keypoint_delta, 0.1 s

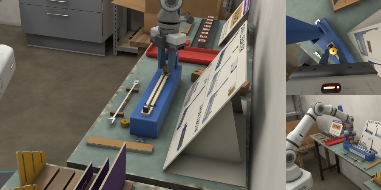R 92 504 1134, -1 100 1, 70 1 -71, 30. Base. Camera 592, 2 47 88, 100 -4 0

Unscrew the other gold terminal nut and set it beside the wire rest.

R499500501512501497490501504 B500500500
